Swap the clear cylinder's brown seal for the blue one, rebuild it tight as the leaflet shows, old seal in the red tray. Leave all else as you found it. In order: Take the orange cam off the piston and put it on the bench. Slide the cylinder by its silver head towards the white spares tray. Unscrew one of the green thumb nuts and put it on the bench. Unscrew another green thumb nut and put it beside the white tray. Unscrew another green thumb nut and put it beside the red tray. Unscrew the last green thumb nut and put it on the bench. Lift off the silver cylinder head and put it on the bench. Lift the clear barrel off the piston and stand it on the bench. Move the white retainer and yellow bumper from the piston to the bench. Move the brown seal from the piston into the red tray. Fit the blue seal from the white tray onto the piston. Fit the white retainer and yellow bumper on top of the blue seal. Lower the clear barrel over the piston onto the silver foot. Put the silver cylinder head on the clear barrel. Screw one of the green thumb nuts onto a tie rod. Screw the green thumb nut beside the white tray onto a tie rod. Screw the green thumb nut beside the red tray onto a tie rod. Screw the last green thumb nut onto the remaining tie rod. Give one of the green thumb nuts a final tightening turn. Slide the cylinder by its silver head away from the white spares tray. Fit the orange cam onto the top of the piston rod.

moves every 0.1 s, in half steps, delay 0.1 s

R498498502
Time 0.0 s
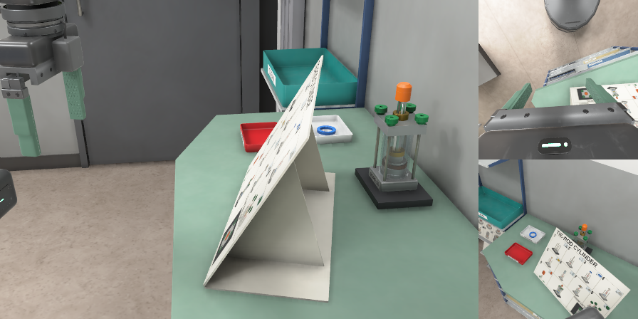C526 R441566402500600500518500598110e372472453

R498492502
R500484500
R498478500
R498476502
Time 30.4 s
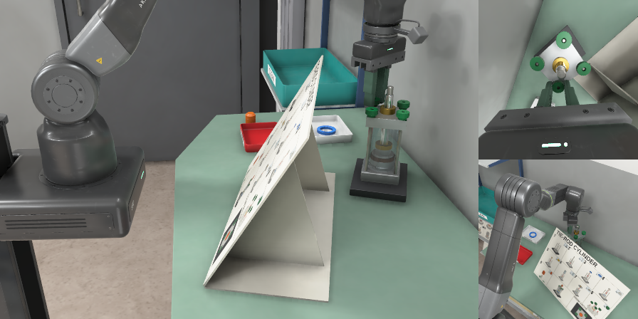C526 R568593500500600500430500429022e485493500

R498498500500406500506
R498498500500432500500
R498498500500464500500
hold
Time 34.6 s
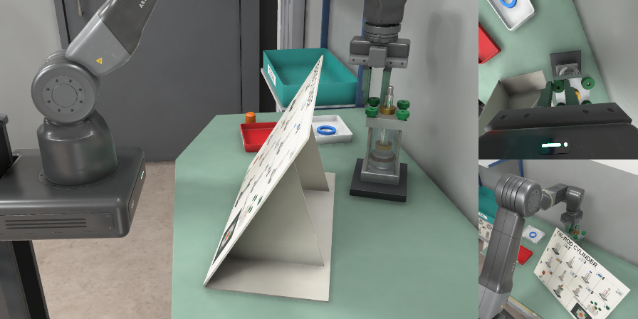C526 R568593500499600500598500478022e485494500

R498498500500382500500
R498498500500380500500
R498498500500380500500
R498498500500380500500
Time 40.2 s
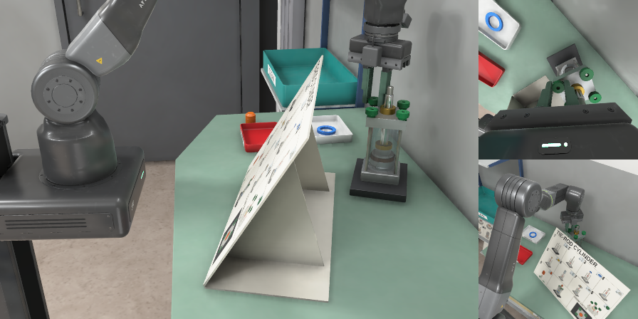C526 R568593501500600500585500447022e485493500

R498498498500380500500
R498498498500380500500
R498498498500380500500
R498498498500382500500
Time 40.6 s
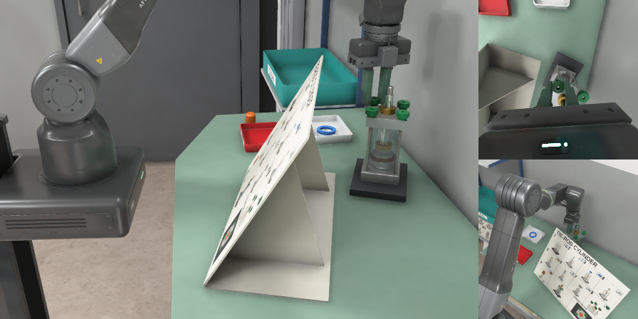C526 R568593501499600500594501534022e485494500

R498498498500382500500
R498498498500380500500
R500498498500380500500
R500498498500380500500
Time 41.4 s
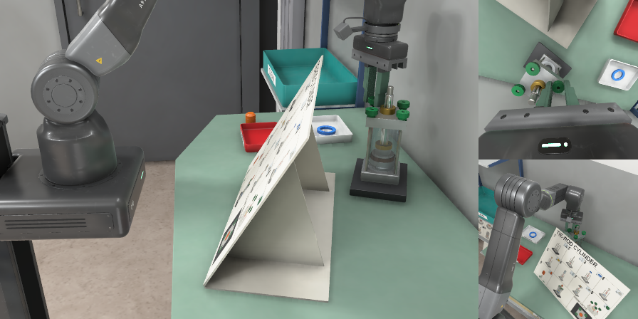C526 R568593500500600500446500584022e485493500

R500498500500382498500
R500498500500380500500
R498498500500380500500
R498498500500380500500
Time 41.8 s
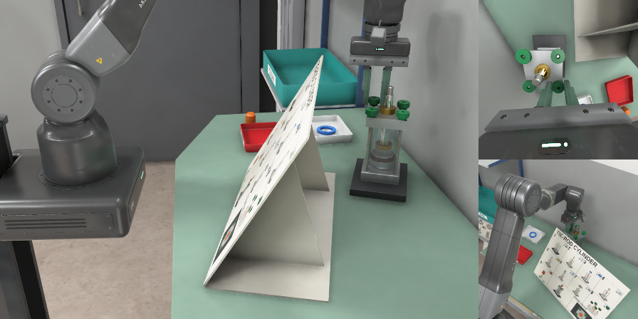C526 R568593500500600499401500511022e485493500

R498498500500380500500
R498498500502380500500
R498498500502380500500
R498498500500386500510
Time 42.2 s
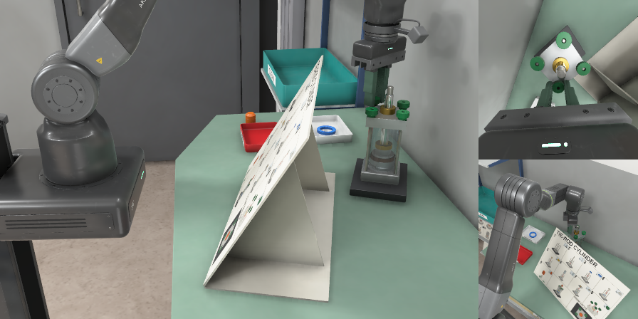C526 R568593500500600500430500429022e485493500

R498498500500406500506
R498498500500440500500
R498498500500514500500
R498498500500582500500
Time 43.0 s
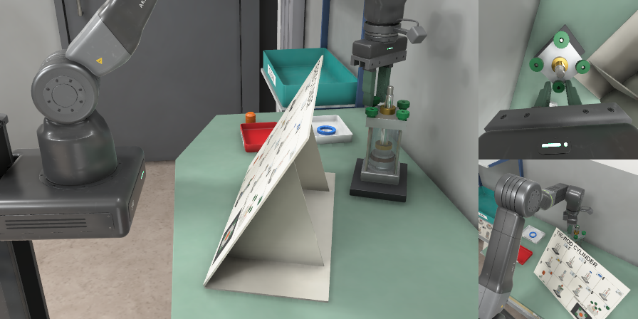C526 R568593500500600500413500451028e485493500

R496498498500620500500
R498498500500620500500
R498500500500618500500
R498500500500618500500
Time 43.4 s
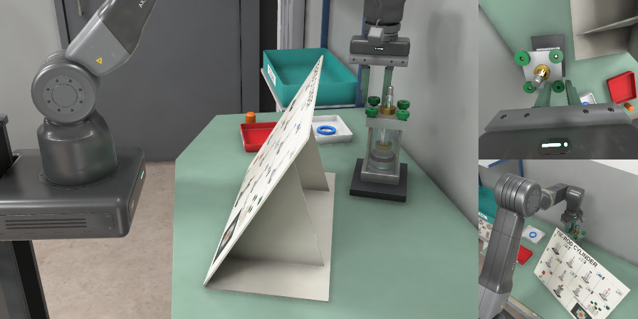C526 R568593500500600500407500538028e485493500

R498498500500620500500
R498498500500620500500
R498498498500620500500
R498498500500620500500
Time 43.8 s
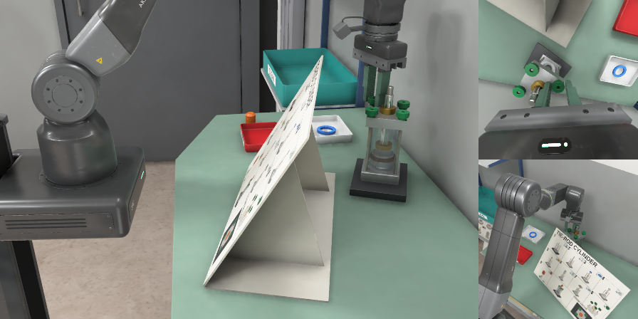C526 R568593500500600500472500596028e485493500

R498498500500618500500
R496498498500618500500
R498498498500620500500
R498500500500620500500
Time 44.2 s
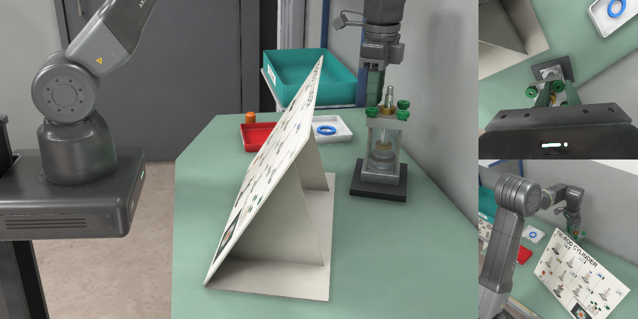C526 R568593500500600500557500582028e485493500

R498500500500620500500
R498498500500620500500
R498498500500620500500
R498498500500618498500
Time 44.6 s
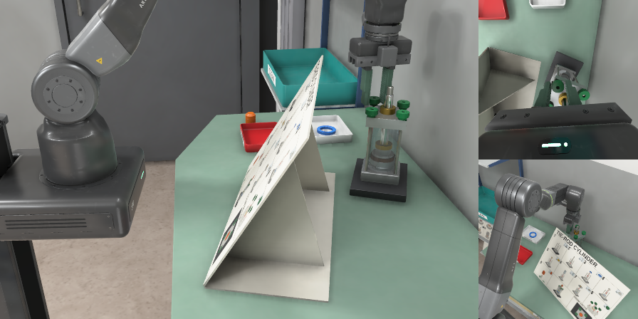C526 R568593500499600500600501506028e485494500

R498498500500618498500
R496498500500616500472
R498498500500594500500
R498498500500558500500
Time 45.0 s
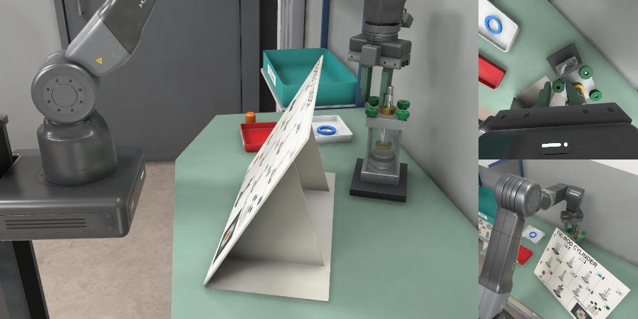C526 R568593500500600500570500428028e485493500

R498498500500486500500
R498498498500418500500
R498500498500388500500
R498500500500382500500
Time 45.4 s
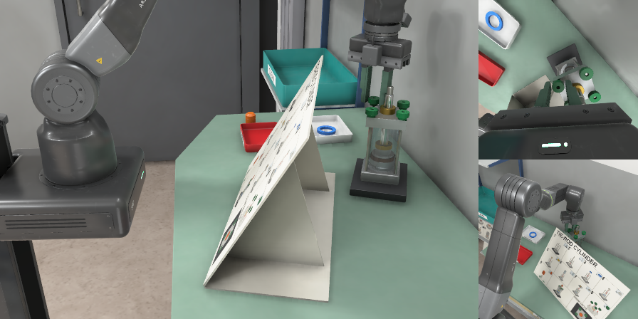C526 R568593500500600500585500447028e485493500

R498498500500380500500
R498498500502380500500
R498498500502380500500
R498498500500380500500
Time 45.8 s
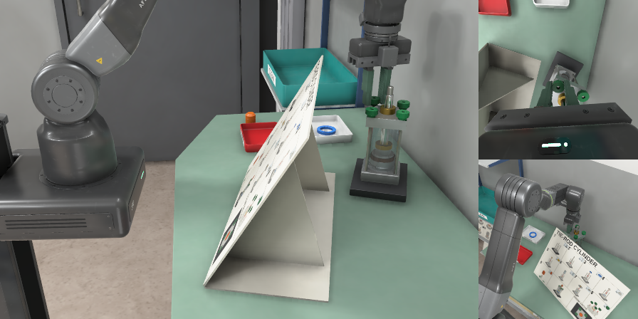C526 R568593500500600500594500533022e485493500

R498498500500380500500
R498498500500382500500
R498498500500382500500
R498496500500380500500
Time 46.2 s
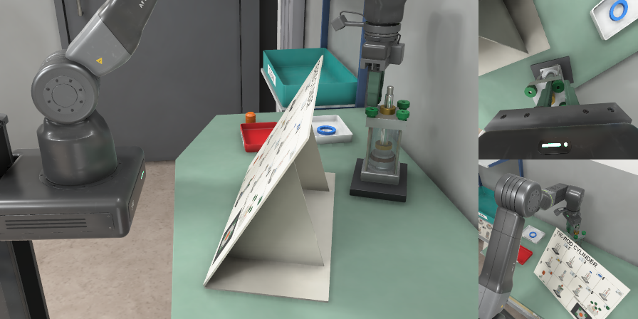C526 R568593500500600500533500594022e485493500

R498496500500380500500
R498496500500380500500
R498496500500380500500
R498496498500380500500
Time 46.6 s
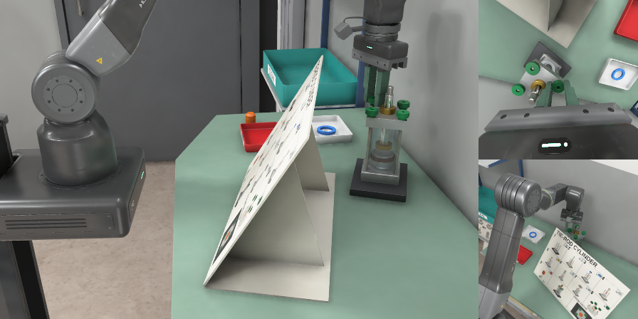C526 R568593500500600500446500584022e485493500

R498496498500380500500
R498494498500380500500
R498494498500382500500
R498494498500382500500
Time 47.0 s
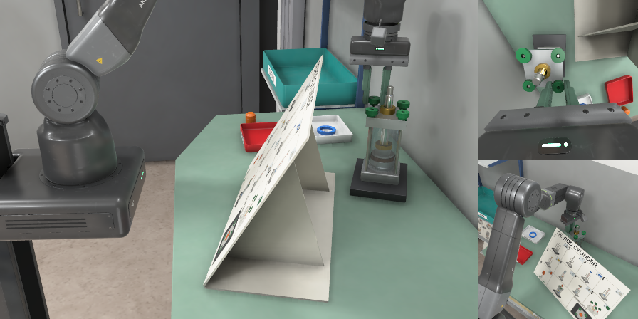C526 R568593500500600500401500511022e485493500

R498494498500380500500
R498494500500380500500
R498492500500380500500
R498492500500384500500
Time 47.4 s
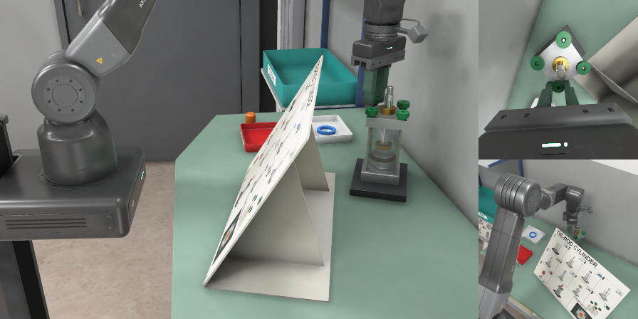C526 R568593500500600500430500429022e484493500

R498498500500406500500
R498500500500434500500
R498500498500464500500
hold
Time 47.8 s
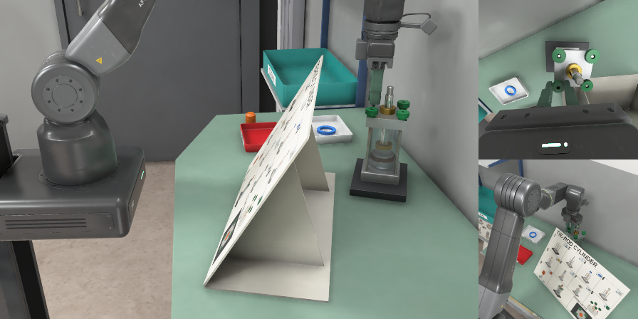C526 R568592500500600500484500401022e484493500

hold
hold
R498486500
R498476502
R502478514500508500500
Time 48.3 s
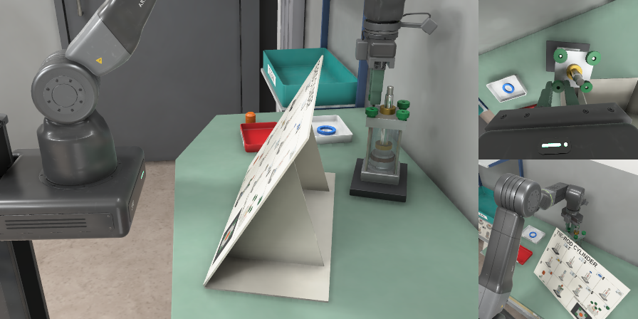C526 R568591500500600500486500401022e484493500

R506492531500520500500
R511512548500548500500
R512528554500576500500
R512538556500592500500
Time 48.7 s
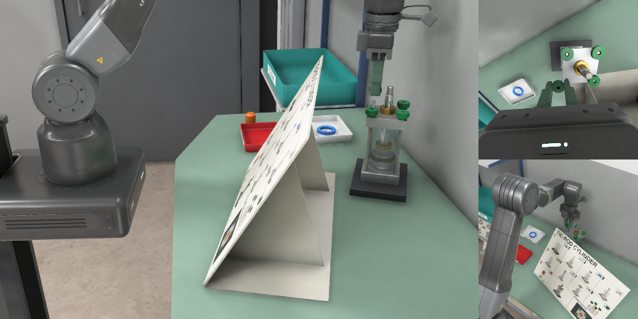C526 R570590506500600500468500405022e485494503

R512540554500600498500
R512544552500604498500
R513548548502606498500
R511550546502604500500
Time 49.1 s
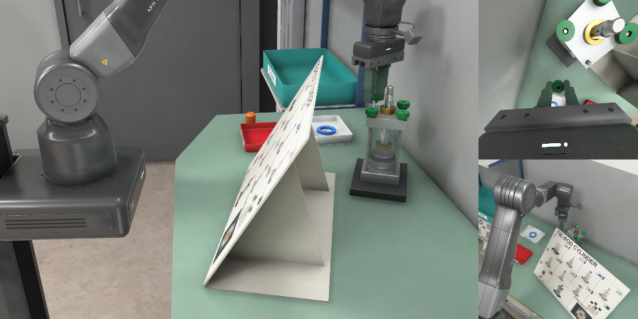C526 R573599518500600499413500451022e490500510

R509552543500604500500
R508556539500606500500
R508558535500606498500
R507562529500604498500
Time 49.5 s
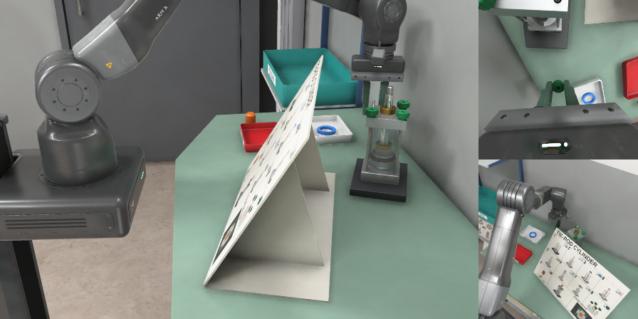C526 R575611528500600499404500527022e495507516

R505564525500598500500
R502566516502574500500
R501564510502546500500
R498552504500524498500
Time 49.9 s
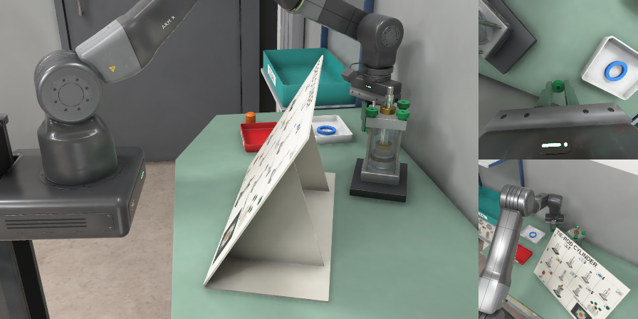C526 R577625534500600500443500582022e500516520

R498536500500508498500
R498518498
hold
hold
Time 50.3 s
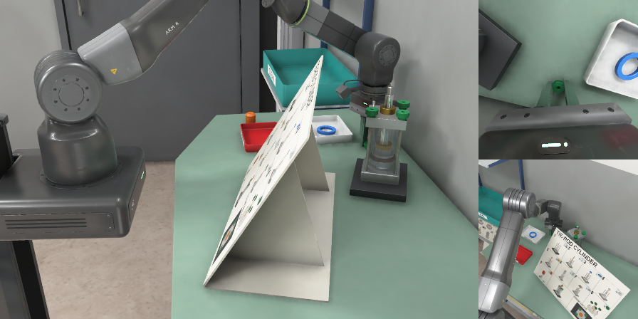C526 R577634534500600500452500588022e503521522

R498500498500500500514
hold
hold
hold
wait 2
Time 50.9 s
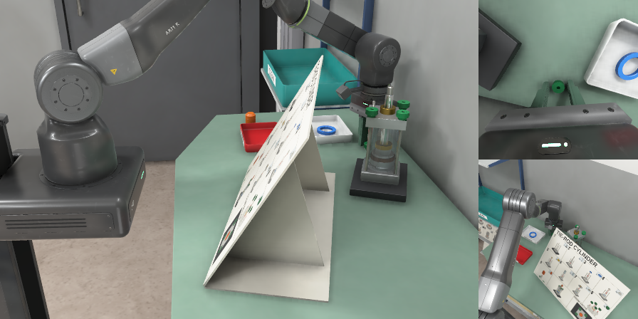C526 R577634534500600500452500588036e503521522

R498494500
R498480500
R498460498500504500492
R499426494500520500500
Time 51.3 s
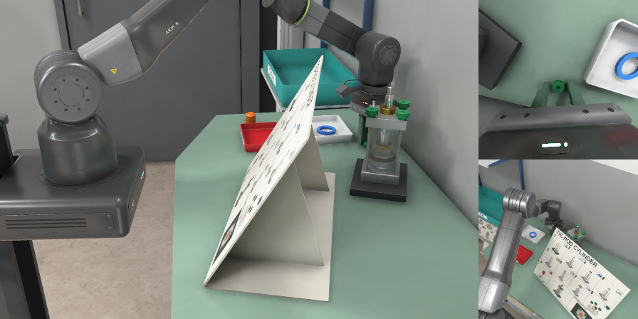C526 R577633534500600500452500588036e502520522

R499400490500544500500
R498390480500574500500
R498392470500596500500
R499398458500606500500
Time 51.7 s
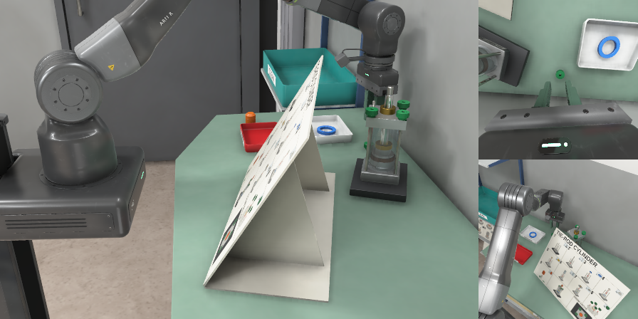C526 R577614532500600500483500599028e497511518

R500402450500608500500
R499410437500608500500
R498416427500608500500
R498426417502608500500
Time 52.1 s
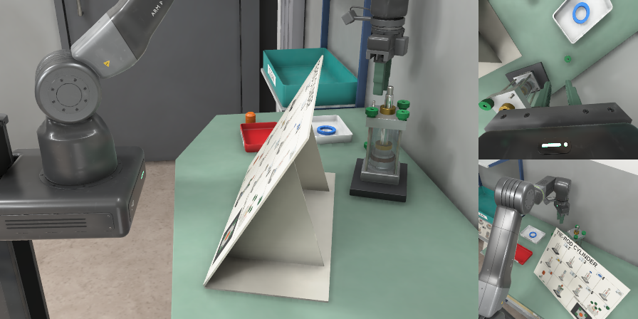C526 R577593522500600499559500581028e491501511

R498436411502608500500
R499450403500608500500
R500462399500604502500
R500480399500590502500
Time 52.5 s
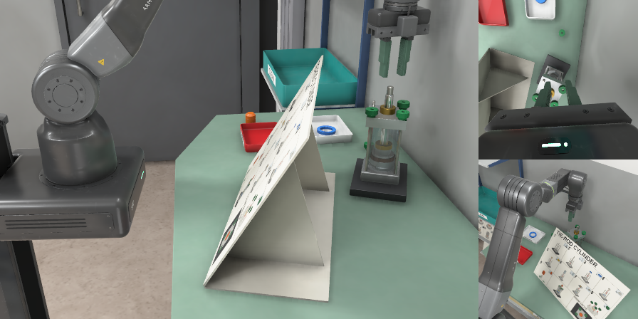C526 R577579503500600500599500512028e488496501

R499500405498572500500
R498518433498542500500
R498526466500518500500
R499518488
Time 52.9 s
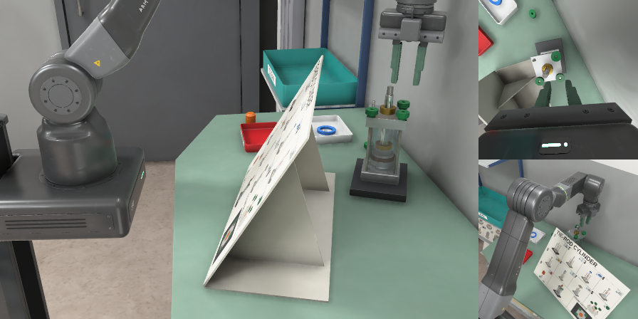C526 R578578484500600500592501460028e488496493

hold
R498498500
hold
R498500502
